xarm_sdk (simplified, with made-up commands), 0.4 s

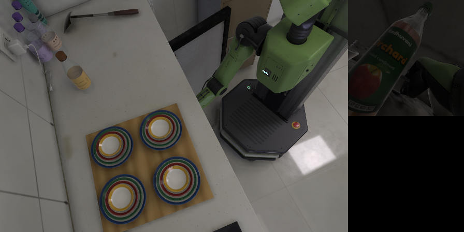R 698 -221 56, 79 -3 -61, 61 -2 79, 6, tips 14 30 125, 23 50 126, 6 51 124, -10 42 56. Base. Camera 714 230 1254, -19 -38 -90, -75 65 -11
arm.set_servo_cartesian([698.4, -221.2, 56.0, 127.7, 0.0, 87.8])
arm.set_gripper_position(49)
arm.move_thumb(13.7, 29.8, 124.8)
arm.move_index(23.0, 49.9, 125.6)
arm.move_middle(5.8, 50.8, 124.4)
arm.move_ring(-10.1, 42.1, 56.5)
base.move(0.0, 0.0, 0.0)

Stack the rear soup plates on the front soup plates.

arm.set_servo_cartesian([705.1, -221.4, 101.0, 128.9, 0.0, 87.6])
arm.set_gripper_position(0)
arm.move_thumb(17.0, 52.4, 117.6)
arm.move_index(21.4, 41.9, 122.5)
arm.move_middle(5.2, 43.6, 120.8)
arm.move_ring(-10.1, 42.8, 55.9)
